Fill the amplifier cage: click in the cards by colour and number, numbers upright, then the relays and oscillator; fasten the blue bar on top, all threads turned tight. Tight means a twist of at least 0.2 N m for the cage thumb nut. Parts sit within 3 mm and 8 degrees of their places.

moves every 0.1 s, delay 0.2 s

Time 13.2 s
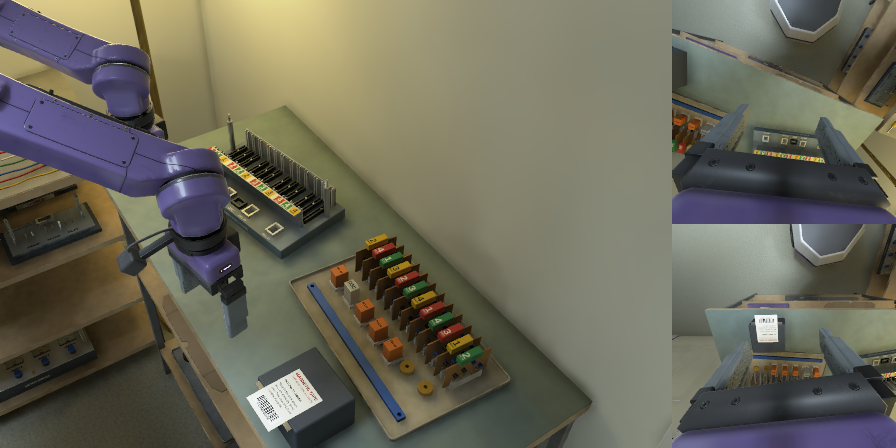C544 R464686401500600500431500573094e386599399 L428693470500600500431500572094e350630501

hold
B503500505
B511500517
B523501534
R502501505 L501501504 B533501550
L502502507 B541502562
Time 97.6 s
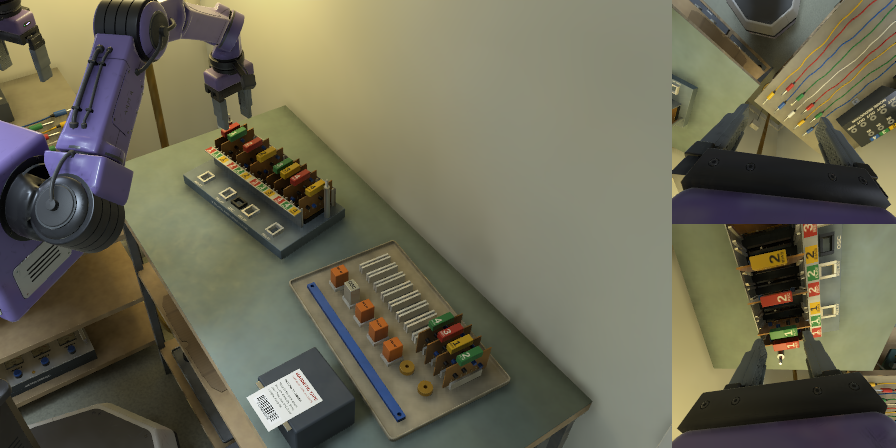C544 R454720557501600500428500430052e431625485 L347693560500600500408500540094e268634532

R546500442499503500500
R546503441499504500500e520482472
R546505441500504500500e520485473
R545505441500504500500
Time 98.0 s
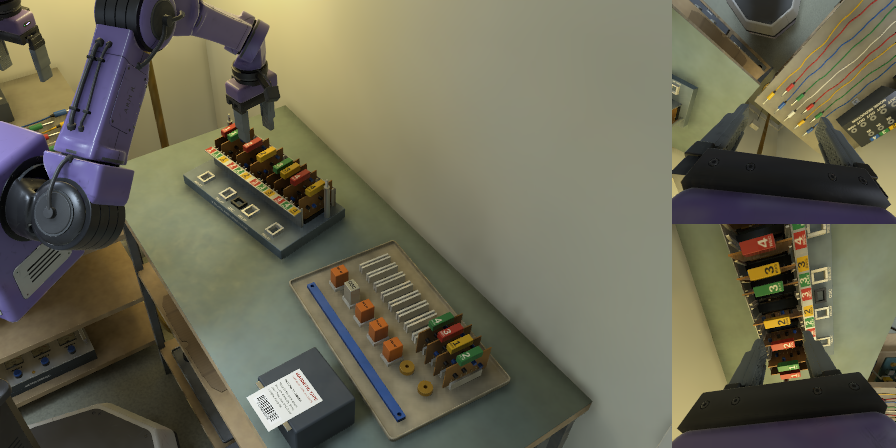C544 R468718539501600500426500433052e437617475 L347693559500600500408500540094e268634532

R545505441500504500500
R545506441500505500503
R546506442499505500500
R546506442499505500500
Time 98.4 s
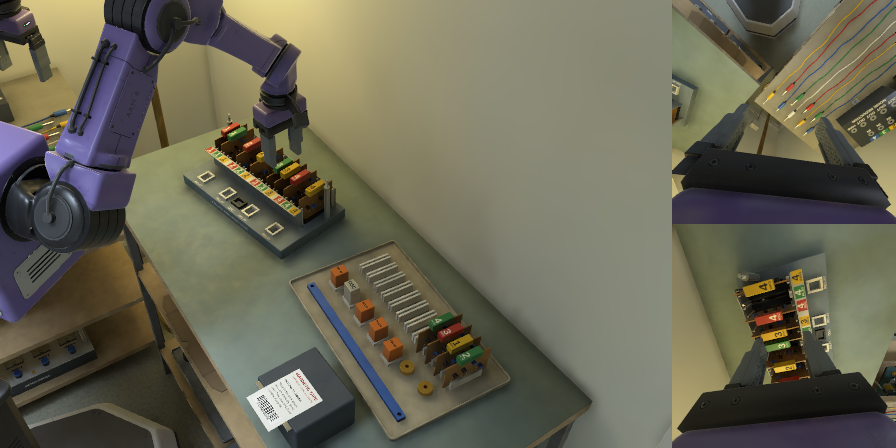C544 R482720521500600500423500436052e444613466 L347693559500600500408500540094e268634532

R546506442499505500500
R546505442500505500500
R545506441500505500500
R545505441500505500500e523504473
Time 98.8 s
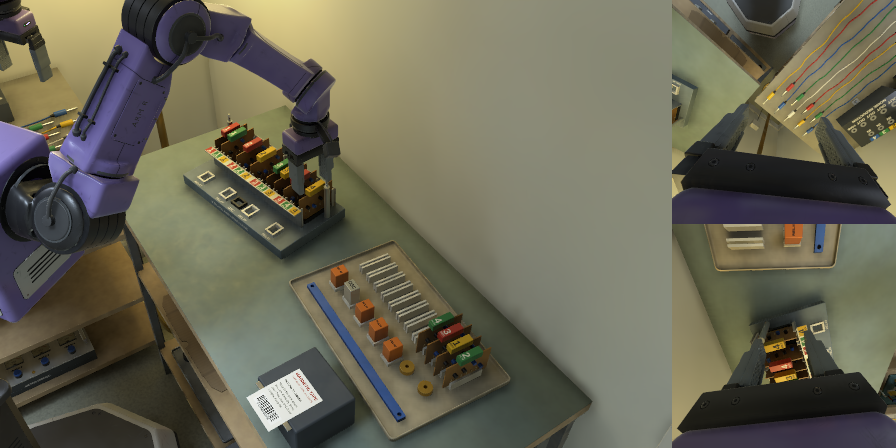C544 R497722502500600500420500440055e453612457 L347693559500600500408500540094e268634532

R545506441500505500500
R546505442500505500500
R546506442499504500500
R546506441499504499500
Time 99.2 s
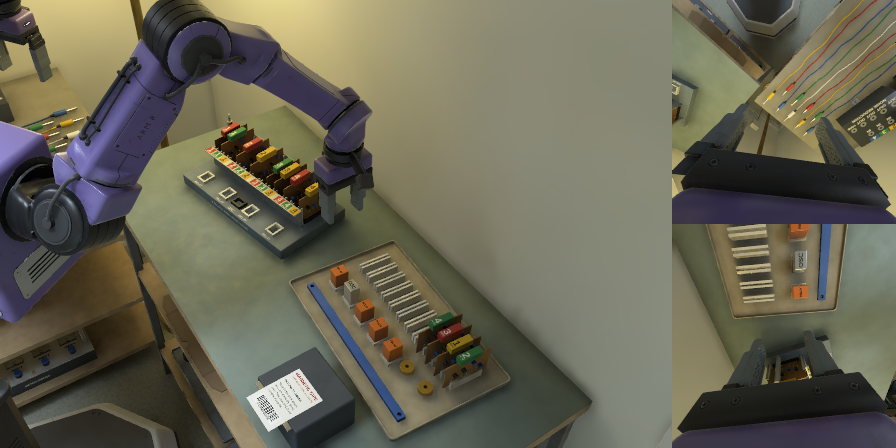C544 R512724484500600500417500445055e461614447 L347693559500600500408500540094e268634532

R546506441499504499500
R545505441500504499500
R545505441500504500500
R545506442
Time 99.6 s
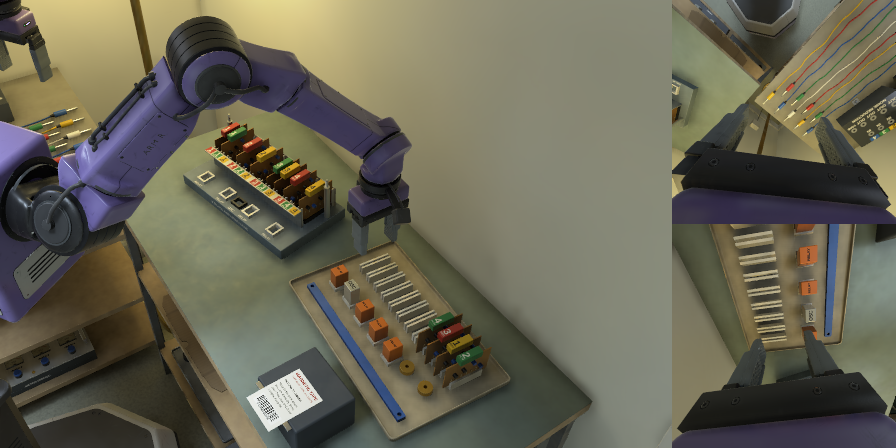C544 R527725466500600500414500448055e468618438 L347693559500600500408500540094e268634532

R545506443500503500500
R543507446
R536508454
R527510465
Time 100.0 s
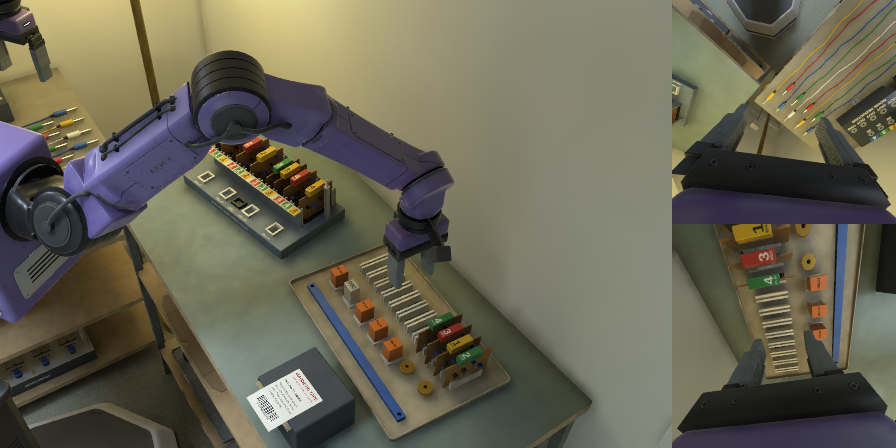C544 R541727447499600500413500451055e475626429 L347693559500600500408500540094e268634532

R516508478499500499500
R508505489
hold
hold
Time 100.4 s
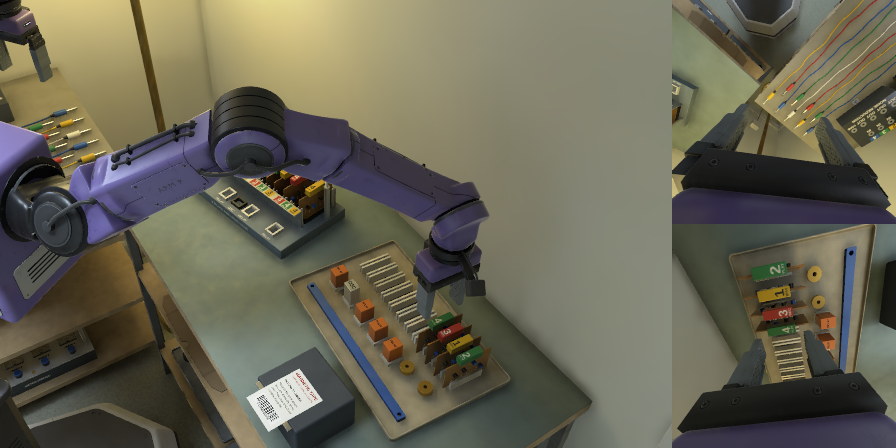C544 R550730436499600500412499452055e479632425 L348693559500600500408500540094e268634532

hold
hold
R500509500
R500518500500501500500
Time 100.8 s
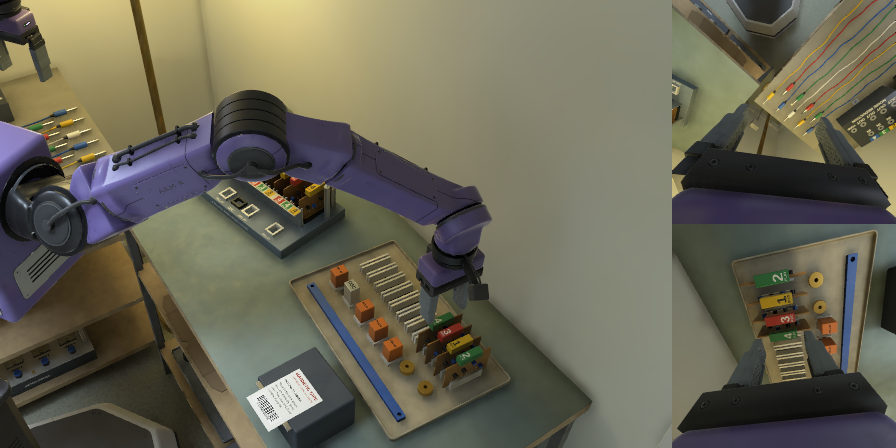C544 R550730436500600500412500452055e479632425 L347693559500600500408500540094e268634532

R500523500
R500522500
R501515500
R500508500
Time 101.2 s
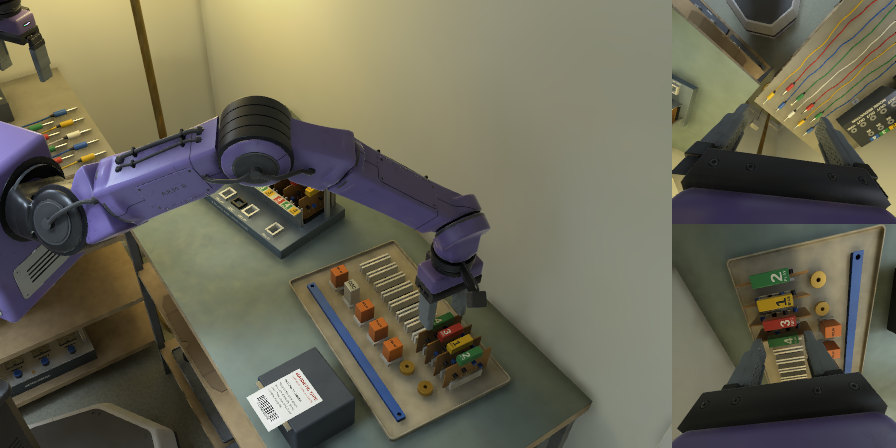C544 R550736436500600500412500453055e481635425 L347693559500600500408500540094e268634532

hold
R499501500500500500475
R500500500
hold
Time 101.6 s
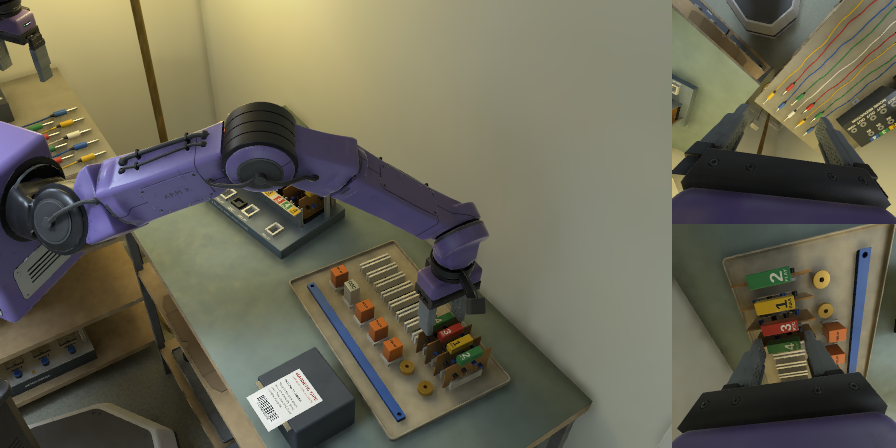C544 R550738436500600500412500453049e482636425 L347693559500600500408500540094e268634532

hold
R500500500
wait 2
R500490500
R499481501
R497472505
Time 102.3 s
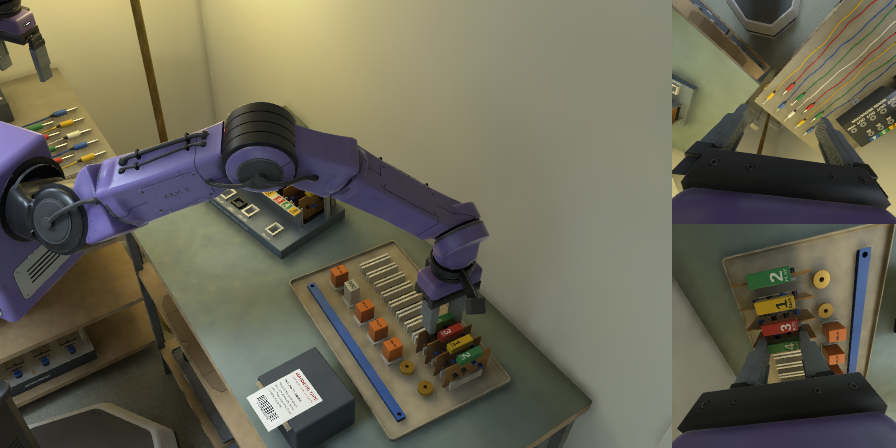C544 R550738436500600500412500453043e481636425 L347693559500600500408500540094e268634532

R492468510
R483469524
R474471536500499500500
R466474548500497500500
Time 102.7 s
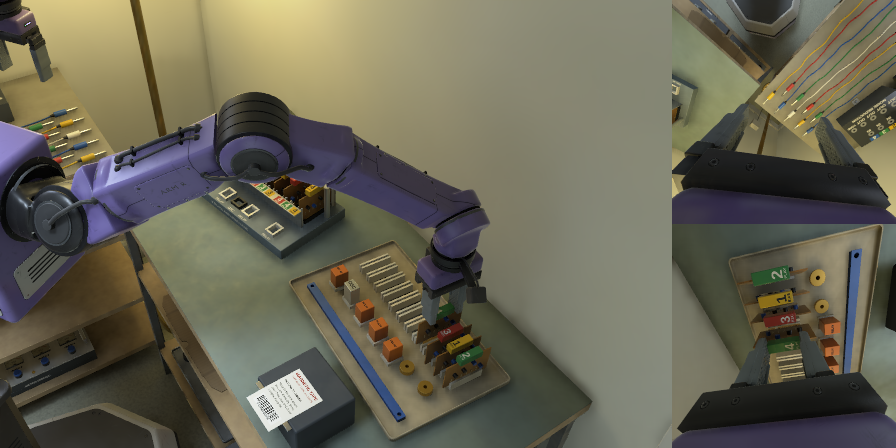C544 R549730438500600500412500453043e478630426 L348693559500600500408500540094e268634532

R462476554500496500500
R459477557500495501500e474472526
R459478558500494501500e474475526
R458479558501493501500e474478525
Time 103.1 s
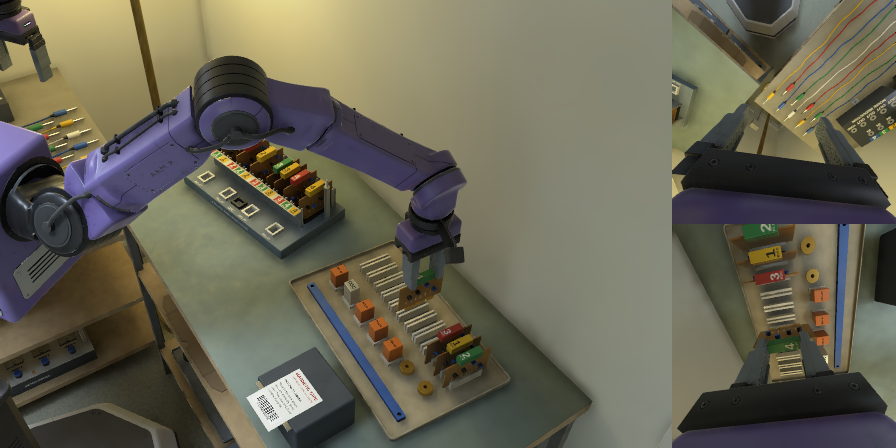C544 R539722452501600500413500450043e470620433 L347693559500600500408500540094e268634532

R459479558501492501500
R458479558501492501500
R459479558500492500500
R458479558500492500500
